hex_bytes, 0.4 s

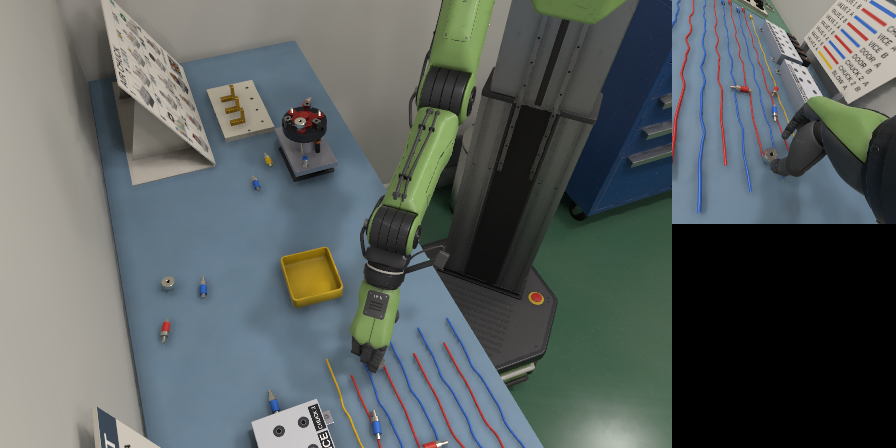R 75 870 469, 0 100 0, -32 0 -95, 23, tips 15 20 125, 15 73 125, 6 43 74, -10 40 66. Base. Camera 927, 0 76 66, 100 -1 0

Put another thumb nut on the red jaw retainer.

8087DB958800800800C27800800800800800800800800800800800800800800800
